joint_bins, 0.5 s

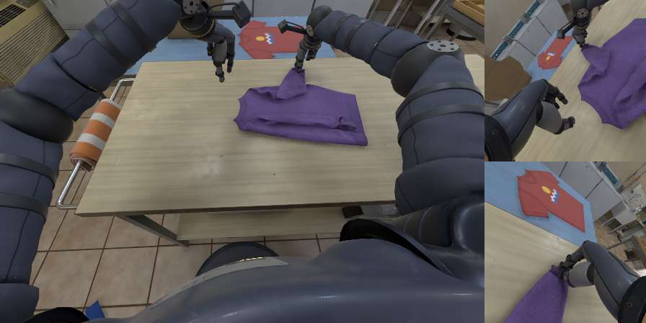R joints 91 40 -99 51 69 -57 48, 741 -420 877, 0 0 -100, 88 -47 0, 0, tips 15 39 125, 25 48 125, 7 51 125, -9 41 58, -21 40 53. L joints 87 7 -68 80 63 -80 32, 585 -95 1003, 0 0 -100, -79 61 0, 18, tips 15 -24 125, 15 -70 126, 7 -44 75, -10 -40 66, -22 -39 60. Torso joints 599. Base. Head -15 58. Camera 116 -18 1296, 51 -14 -85, -26 -97 0

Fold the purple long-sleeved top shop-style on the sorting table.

128 130 128 132 127 127 131 0 128 128 128 128 128 128 128 127 128 128 130 126 128 129 127 128 128 128 128 128 128 128 48 128 128 128 128 128 128 128 128 128 128 128 128 128 128 128 128 128 128 128 128 128
